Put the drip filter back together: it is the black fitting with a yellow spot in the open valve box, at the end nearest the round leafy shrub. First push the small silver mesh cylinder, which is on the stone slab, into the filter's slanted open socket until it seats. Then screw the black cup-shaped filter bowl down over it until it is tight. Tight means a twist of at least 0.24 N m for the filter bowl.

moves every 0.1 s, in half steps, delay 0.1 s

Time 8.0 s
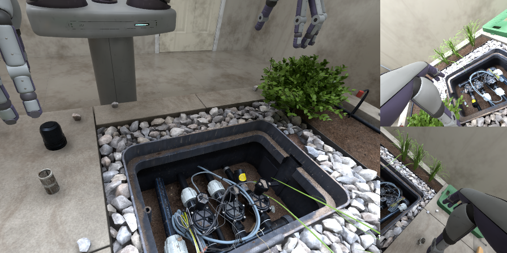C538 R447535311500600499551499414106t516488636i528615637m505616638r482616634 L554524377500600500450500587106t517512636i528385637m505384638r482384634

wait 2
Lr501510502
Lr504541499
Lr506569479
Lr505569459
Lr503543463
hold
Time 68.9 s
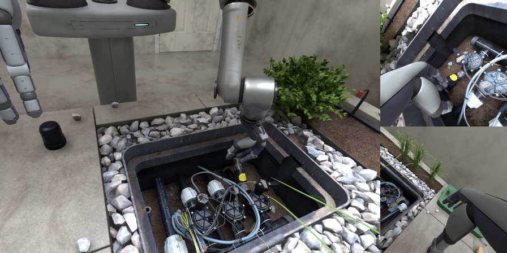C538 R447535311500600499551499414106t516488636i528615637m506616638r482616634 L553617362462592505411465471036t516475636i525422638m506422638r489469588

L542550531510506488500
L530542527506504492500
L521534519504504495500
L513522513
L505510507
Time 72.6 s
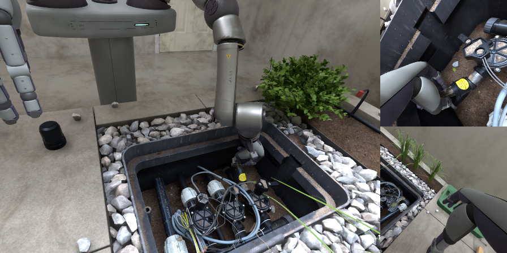C538 R447535311500600499551499414106t516488636i528615637m506616638r482616634 L559635371468594512408472473018t517467636i524432638m506433637r489472574

L499498504
L499498504
L499498504
hold
L500500503
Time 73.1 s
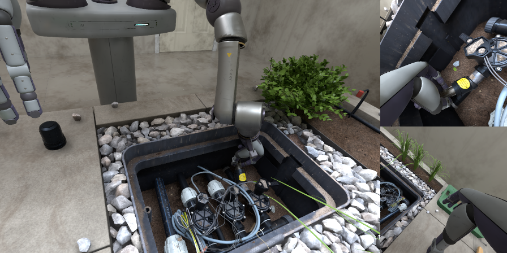C538 R447535311500600499551499414106t516488636i528615637m506616638r482616634 L559634372468594512408472473018t517466636i524432638m506433637r489472571

hold
hold
L500498500
hold
hold
hold
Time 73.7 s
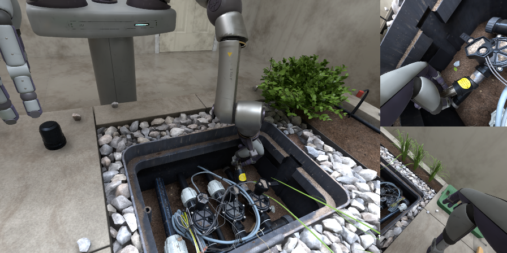C538 R447535311500600499551499414106t516488636i528615637m506616638r482616634 L559634372468594512408472473018t517466636i524432638m505433637r489472571

L501498498507506498500
L501496498515512497500
L498496499519518492500
L497494498519520489500
L497496498519520489500
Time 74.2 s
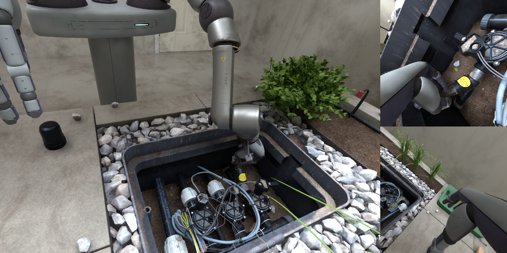C538 R447535311500600499551499414106t516488636i528615637m506616638r482616634 L560633372476593527404480482018t517466636i524432638m506433637r489472571

L498498499516520490500
L498500496511516493500t501478493i499513496m500510496
L498502496505508497500
L500504497501500498500
L502502497497496500500
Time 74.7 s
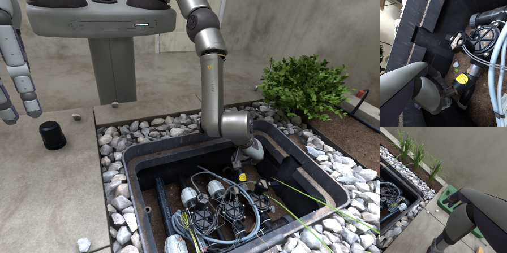C538 R447535311500600499551499414106t516488636i528615637m506616638r482616634 L560633372484591537401486490018t517467636i524432638m505432637r489472571

L502500497495494503500
L504498498493490505500
L503500500493490505500
L503502500492490504500
L500502500491490505500
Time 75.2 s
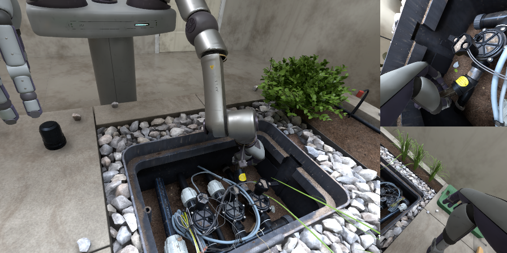C538 R447535311500600499551499414106t516488636i528615637m506616638r482616634 L560633371478593530403482483018t516467636i524432638m505432637r489472571

L499502502491490505500
L499504502491490505500
L502504501491490505500
hold
L500502500
